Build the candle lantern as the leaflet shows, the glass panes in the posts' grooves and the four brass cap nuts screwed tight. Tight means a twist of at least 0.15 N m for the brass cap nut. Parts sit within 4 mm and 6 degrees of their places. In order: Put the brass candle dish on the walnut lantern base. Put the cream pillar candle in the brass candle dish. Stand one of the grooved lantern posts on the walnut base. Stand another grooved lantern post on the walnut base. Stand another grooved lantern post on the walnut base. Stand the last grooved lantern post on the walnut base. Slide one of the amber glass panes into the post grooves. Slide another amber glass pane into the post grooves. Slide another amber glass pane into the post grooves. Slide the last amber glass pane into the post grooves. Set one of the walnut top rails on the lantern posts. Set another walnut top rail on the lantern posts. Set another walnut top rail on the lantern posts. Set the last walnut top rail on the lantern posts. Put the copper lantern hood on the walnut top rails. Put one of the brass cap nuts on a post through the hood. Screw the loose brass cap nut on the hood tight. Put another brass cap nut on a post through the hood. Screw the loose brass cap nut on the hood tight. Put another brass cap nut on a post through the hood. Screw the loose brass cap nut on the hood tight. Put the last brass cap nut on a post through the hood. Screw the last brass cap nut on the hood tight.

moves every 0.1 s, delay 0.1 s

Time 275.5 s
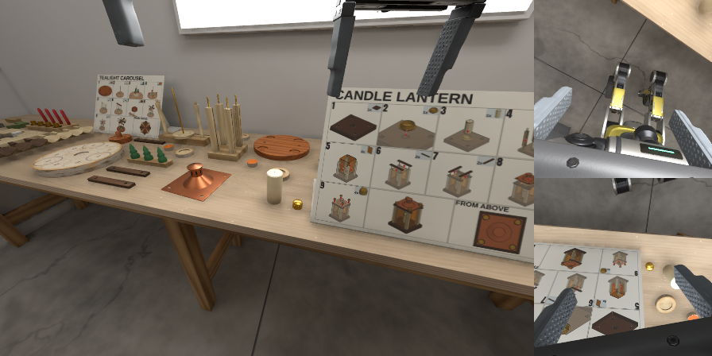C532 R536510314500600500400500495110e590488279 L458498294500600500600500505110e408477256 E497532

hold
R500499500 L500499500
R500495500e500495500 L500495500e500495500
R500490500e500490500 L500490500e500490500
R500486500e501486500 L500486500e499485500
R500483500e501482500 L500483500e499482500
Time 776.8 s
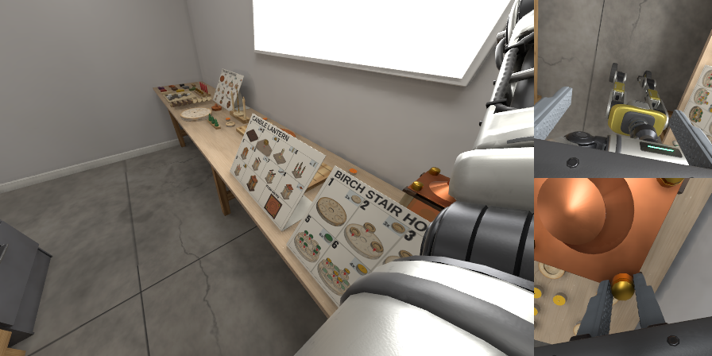C540 R645584336500600500535500594025e582498316 L430494263500600500582500557110e410473203 E465540

R500504500
R500504500
R500505500
R500504500
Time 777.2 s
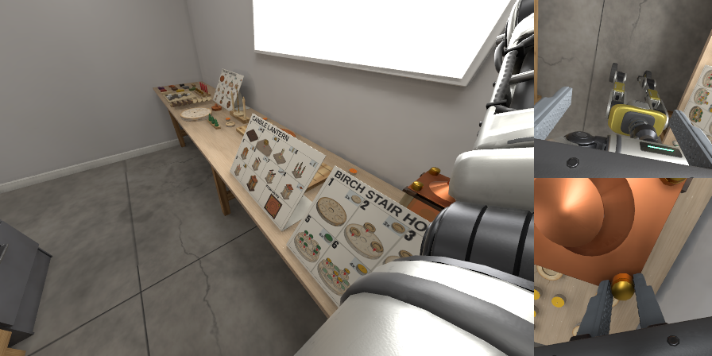C540 R645586336500600500535500594025e583499317 L430494263500600500582500557110e410473203 E465540

hold
hold
R500501500500522500490
R500501500500545500500
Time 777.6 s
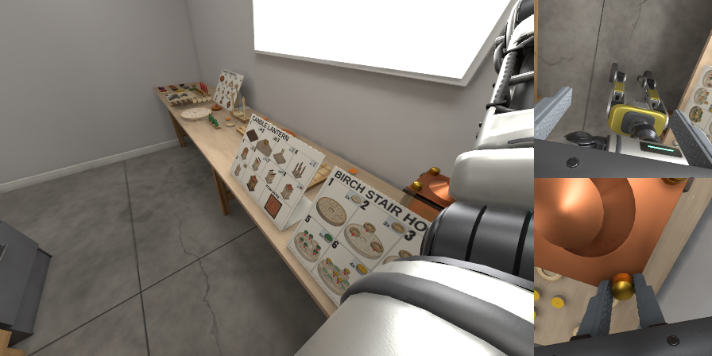C540 R645586336500600500546500589025e583499317 L430494263500600500582500557110e410473203 E465540

R500501500500554500500
R500500501500554500500
R500501501500554500500
R500501501500554500500
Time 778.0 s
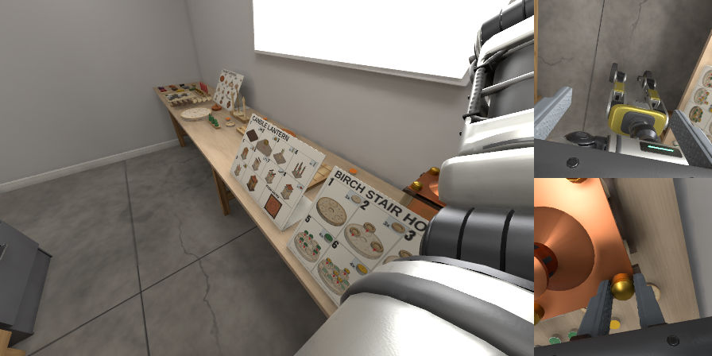C540 R645586336500600500596500528025e580503322 L430494263500600500582500557110e410473203 E465540

R500501501500554500500
R500501500500554500500
R500501500500554500500
R501501501500554500500
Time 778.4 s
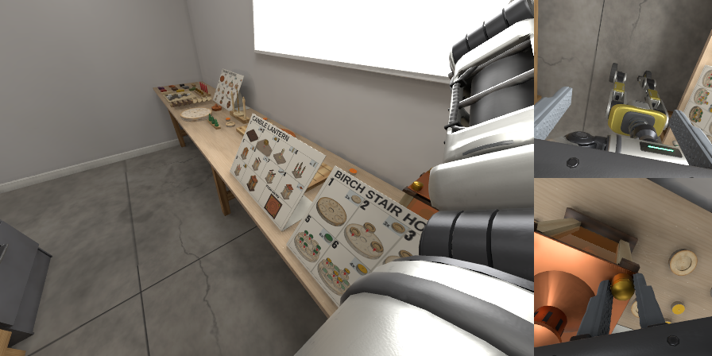C540 R645586336500600500587500450025e577508325 L430494263500600500582500557110e410473203 E465540

R501501501500554500500
R501501501500554500500
R501500500500554500500
R501500500500554500500
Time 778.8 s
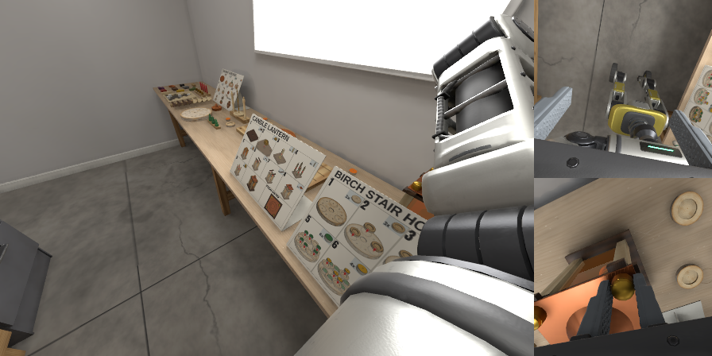C540 R645586336500600500524500403025e576512327 L430494263500600500582500557110e410473203 E465540

R501500500500554500500
R501500500500554500500
R501501500500554499500
R501501500500554499500
